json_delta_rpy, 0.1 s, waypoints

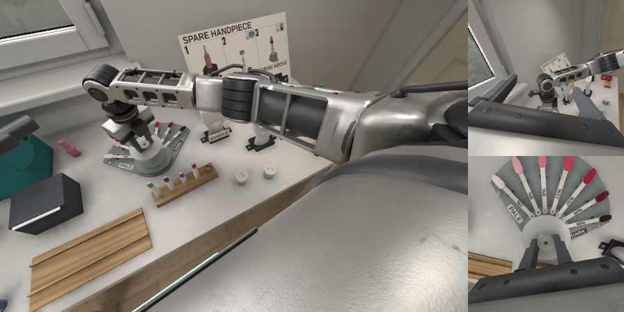R 531 10 90, 5 2 -100, 44 -90 0, 31. L 423 129 380, 54 -84 -7, -79 -48 -38, 110. Base. Head -33 56. Camera 100 -38 525, 47 -30 -83, -54 -84 0

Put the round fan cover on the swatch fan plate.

{"right": {"position": {"x": 0.0, "y": 0.0, "z": -16.0}, "rotation": {"roll": 0.0, "pitch": -0.1, "yaw": 0.0}, "grip": 0.19}, "left": {"position": {"x": -0.1, "y": 0.4, "z": 0.0}}, "head": {"pan": 0.7, "tilt": -0.5}}
